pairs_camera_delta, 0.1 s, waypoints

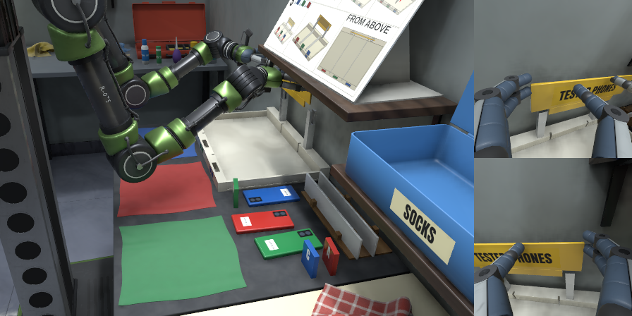R 194 -239 1225, 91 -5 41, 39 46 -80, 91, tips 0 -55 145, 12 53 147, -12 54 146. L 137 -331 1396, 98 19 -1, -9 42 -90, 65, tips 0 41 146, 12 -41 146, -12 -41 147. Base. Camera 625, 3 -88 -47

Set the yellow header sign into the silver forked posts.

R: position x=+12 y=-3 z=+4 rotation rx=+0.4 ry=-1.4 rz=+0.2 grip=-14 thumb thumb_x=+0 thumb_y=+0 thumb_z=+0 index index_x=+0 index_y=+0 index_z=+0 middle middle_x=+0 middle_y=-22 middle_z=+0 | L: position x=+14 y=+1 z=-2 rotation rx=-0.2 ry=+0.0 rz=+0.7 grip=-15 thumb thumb_x=+0 thumb_y=+0 thumb_z=+0 index index_x=+0 index_y=+0 index_z=+0 middle middle_x=+0 middle_y=+21 middle_z=-4 | base forward=+0 left=+0 turn_left=+0.0
